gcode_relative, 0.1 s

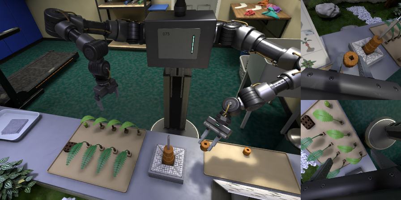R 397 -338 271, 0 0 -100, -92 40 -1, 110. L 546 155 184, 58 -49 -65, -65 -76 0, 38. Base. Camera 993 24 845, -73 -17 -66, -17 98 -7

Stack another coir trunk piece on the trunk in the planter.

T2 G91 G1 X-2.6 Y-19.0 Z15.5 A0.0 B0.0 C0.0 S0.0
